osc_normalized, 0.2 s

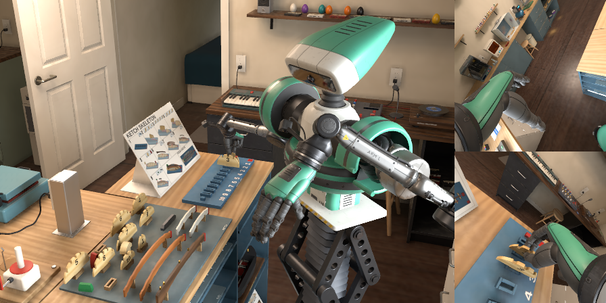R -81 -816 73, -1 1 -100, -70 -71 -1, 6, tips 14 35 124, 24 55 125, 6 55 126, -10 43 56, -22 42 51. L 370 335 486, -1 0 -100, -99 -16 1, 96, tips 15 12 123, 21 -106 124, 4 -106 125, -12 -107 122, -28 -104 102. Base. Camera 864 1126 1074, -39 -82 -42, -90 43 -1

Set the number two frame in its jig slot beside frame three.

[-0.002, 0.001, 0.013, 0.000, 0.000, 0.000, 0.65, -0.001, -0.031, -0.001, -0.001, 0.044, 0.000, 0.000, 0.055, 0.001, 0.001, -0.008, 0.014, 0.000, 0.000, 0.000, 0.000, 0.000, 0.000, 0.000, 0.000, 0.000, -1.00, 0.000, 0.000, 0.000, 0.000, 0.000, 0.000, 0.000, 0.000, 0.000, 0.000, 0.000, 0.000, 0.000, 0.000, 0.000, 0.000, 0.000, 0.000]
